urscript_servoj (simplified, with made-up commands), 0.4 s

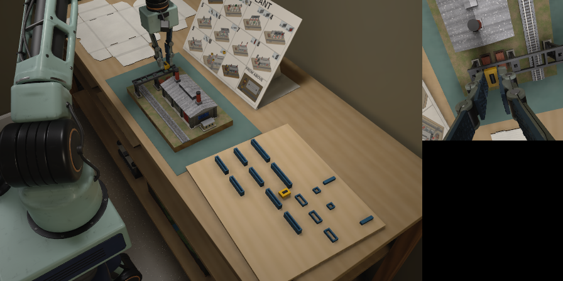R joints -62 59 -32 68 31 61 119, 472 441 116, 0 -1 -100, -100 2 0, 17. Torso joints 424. Base. Camera 22 -524 871, 37 58 -73, 83 -55 -2
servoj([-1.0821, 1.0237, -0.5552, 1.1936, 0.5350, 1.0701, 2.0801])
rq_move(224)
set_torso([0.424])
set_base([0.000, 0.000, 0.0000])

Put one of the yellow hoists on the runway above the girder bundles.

servoj([-1.0803, 1.0302, -0.5516, 1.1982, 0.5375, 1.0592, 2.0766])
rq_move(255)
